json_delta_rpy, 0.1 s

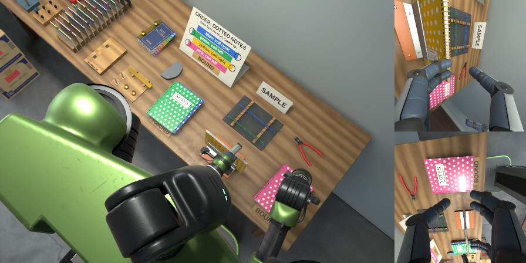R 390 -149 229, 0 0 -100, -100 4 0, 37, tips 0 -27 145, 12 26 147, -12 26 147. L 382 70 210, 73 0 -69, 69 -6 72, 32, tips 0 25 145, 12 -24 147, -12 -24 146. Base. Camera 46 -53 1336, 26 23 -94, 65 -76 -1

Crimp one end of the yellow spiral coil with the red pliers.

{"left": {"position": {"x": 1.4, "y": 5.6, "z": -1.7}, "rotation": {"roll": -0.1, "pitch": 6.3, "yaw": -0.1}}}
